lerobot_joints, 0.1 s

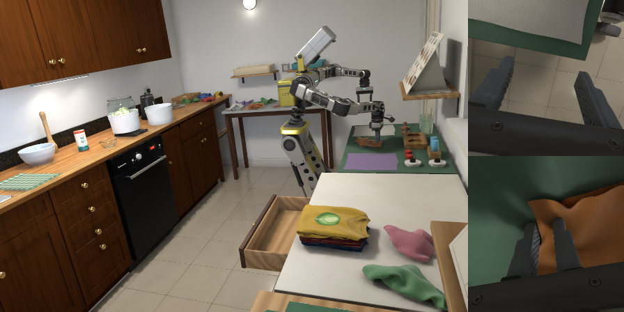R joints 67 26 -86 81 70 -82 64, 477 -110 814, 0 -1 -100, -13 -99 1, 17. L joints 88 76 -93 114 97 -78 -53, 378 304 949, 0 -21 -98, -100 -1 0, 66. Torso joints 427. Base. Camera 567 -2294 1501, -41 86 -31, 91 39 -14
{"right_j1.pos": 66.7, "right_j2.pos": 25.8, "right_j3.pos": -85.6, "right_j4.pos": 81.4, "right_j5.pos": 69.7, "right_j6.pos": -81.6, "right_j7.pos": 64.1, "right_grip.pos": 15, "left_j1.pos": 87.9, "left_j2.pos": 76.3, "left_j3.pos": -93.1, "left_j4.pos": 113.9, "left_j5.pos": 97.2, "left_j6.pos": -78.3, "left_j7.pos": -53.3, "left_grip.pos": 60, "t1.pos": 427.5, "forward.pos": 0.0, "left.pos": 0.0, "turn_left.pos": 0.0}

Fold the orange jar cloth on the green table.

{"right_j1.pos": 66.4, "right_j2.pos": 26.3, "right_j3.pos": -85.6, "right_j4.pos": 81.1, "right_j5.pos": 70.1, "right_j6.pos": -81.6, "right_j7.pos": 63.3, "right_grip.pos": 12, "left_j1.pos": 87.9, "left_j2.pos": 76.2, "left_j3.pos": -93.1, "left_j4.pos": 113.9, "left_j5.pos": 97.2, "left_j6.pos": -78.4, "left_j7.pos": -53.2, "left_grip.pos": 60, "t1.pos": 427.3, "forward.pos": 0.0, "left.pos": 0.0, "turn_left.pos": 0.0}
